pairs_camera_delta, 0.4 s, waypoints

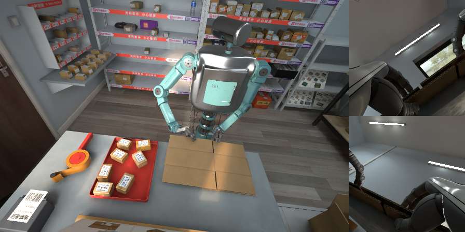R 121 157 1032, 49 75 -44, 19 -59 -78, 19, tips 15 29 124, 21 64 125, 4 63 125. L 275 170 1037, -29 65 -70, -5 72 69, 23, tips 16 -29 124, 21 -66 125, 4 -66 125. Base. Camera 797, 6 -75 -66

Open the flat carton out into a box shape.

R: position x=+0 y=+0 z=+0 grip=-19 thumb thumb_x=+0 thumb_y=+5 thumb_z=+0 index index_x=+0 index_y=-8 index_z=+0 middle middle_x=+0 middle_y=-8 middle_z=+0 | L: grip=-1 thumb thumb_x=-1 thumb_y=+0 thumb_z=+0 index index_x=+0 index_y=+1 index_z=+0 middle middle_x=+0 middle_y=+0 middle_z=+0
